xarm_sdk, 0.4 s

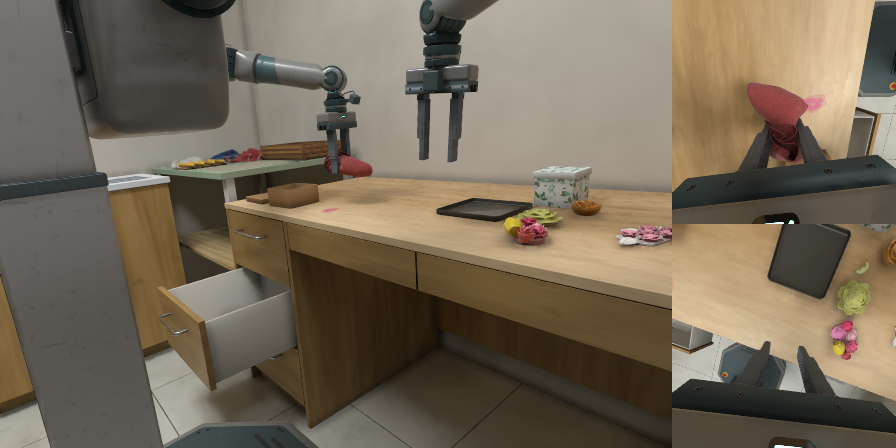R 527 -181 893, 1 9 -100, 17 -98 -8, 50. L 644 252 842, 0 -1 -100, -99 -14 0, 40. Base. Camera -164 -670 962, 62 75 -23, 75 -65 -9
right.set_servo_cartesian([527.1, -181.1, 892.8, -175.2, -1.2, 9.6])
right.set_gripper_position(334)
left.set_servo_cartesian([644.2, 252.1, 841.9, 179.8, -0.3, -82.2])
left.set_gripper_position(268)
base.move(0.0, 0.0, 0.0)

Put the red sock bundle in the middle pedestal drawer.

right.set_servo_cartesian([527.0, -181.0, 892.8, -175.2, -1.2, 9.6])
left.set_servo_cartesian([586.4, 259.2, 839.2, 178.5, -0.1, -85.2])
left.set_gripper_position(237)
